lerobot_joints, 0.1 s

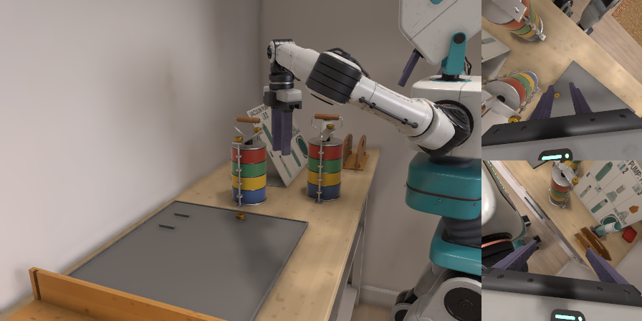R joints 127 76 -46 132 -35 115 26, 198 -265 1198, 34 20 -92, 78 -61 15, 128. L joints 129 50 -110 100 -64 96 -76, 436 259 1078, 0 -1 -100, -83 55 0, 39. Torso joints 344. Base. Camera -53 1204 1376, 53 -80 -30, -84 -55 -2
{"right_j1.pos": 126.6, "right_j2.pos": 76.2, "right_j3.pos": -46.0, "right_j4.pos": 132.1, "right_j5.pos": -35.1, "right_j6.pos": 115.2, "right_j7.pos": 26.0, "right_grip.pos": 100, "left_j1.pos": 128.8, "left_j2.pos": 50.1, "left_j3.pos": -110.3, "left_j4.pos": 100.1, "left_j5.pos": -64.1, "left_j6.pos": 95.8, "left_j7.pos": -76.4, "left_grip.pos": 31, "t1.pos": 344.1, "forward.pos": 0.0, "left.pos": 0.0, "turn_left.pos": 0.0}

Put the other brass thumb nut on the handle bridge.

{"right_j1.pos": 126.6, "right_j2.pos": 76.1, "right_j3.pos": -46.0, "right_j4.pos": 132.0, "right_j5.pos": -35.2, "right_j6.pos": 115.2, "right_j7.pos": 26.0, "right_grip.pos": 100, "left_j1.pos": 125.9, "left_j2.pos": 52.4, "left_j3.pos": -113.0, "left_j4.pos": 98.1, "left_j5.pos": -68.1, "left_j6.pos": 93.3, "left_j7.pos": -72.5, "left_grip.pos": 32, "t1.pos": 344.1, "forward.pos": 0.0, "left.pos": 0.0, "turn_left.pos": 0.0}
